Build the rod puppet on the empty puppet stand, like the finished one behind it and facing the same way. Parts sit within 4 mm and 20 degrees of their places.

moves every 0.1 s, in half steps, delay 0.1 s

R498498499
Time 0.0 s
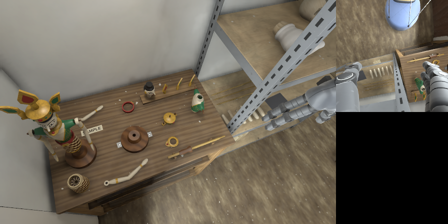C560 R613625322500600500401500488152t500408677i515590678m485590678e715505307

B498503502
B491511509
R496496495 B482521517
B473531525
B467539532
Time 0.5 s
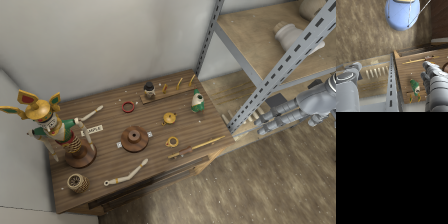C560 R599625315499600500401499484152t500408677i515590678m485590678e701505304

B462544536
B460547538
B460547538
B462544536
B467538532
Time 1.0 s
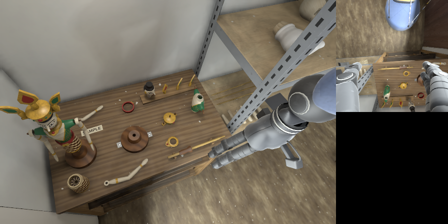C560 R559624290500600500404500471152t500408677i515590678m485590678e663505293

B474530525
B483521517
B492511508
hold
hold
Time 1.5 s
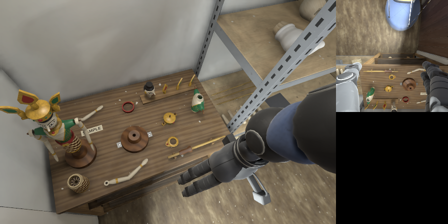C560 R545625279500600500406500466152t500408677i515590678m485590678e648505288

hold
hold
hold
hold
hold
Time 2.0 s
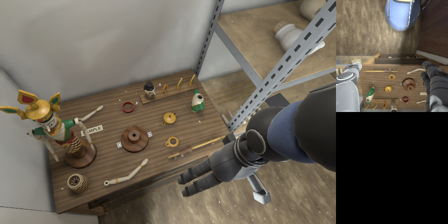C560 R545624278500600500406500466152t500408677i515590678m485590678e648505288

E499500
E486494
E459484
E428472
E410465
